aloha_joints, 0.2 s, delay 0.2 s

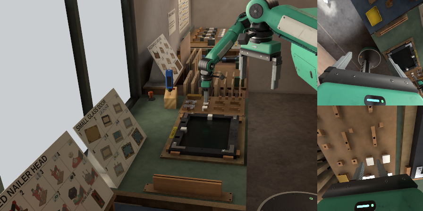R joints 83 67 -115 102 -101 59 -128, 505 -431 47, 1 0 -100, 24 97 1, 38. L joints 118 74 -92 111 -72 111 -106, 463 420 467, -1 0 -100, 56 -83 0, 110. Torso joints 731. Base. Camera 746 1369 821, 2 -91 -41, -100 0 -6
[2.066, 1.288, -1.602, 1.939, -1.264, 1.934, -1.846, 1.00, 1.444, 1.172, -2.015, 1.777, -1.758, 1.025, -2.231, 0.34, 0.731, 0.000, 0.000, 0.000]

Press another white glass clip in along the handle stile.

[2.066, 1.289, -1.602, 1.939, -1.264, 1.934, -1.846, 1.00, 1.408, 1.152, -2.019, 1.751, -1.772, 0.990, -2.226, 0.34, 0.730, 0.000, 0.000, 0.000]
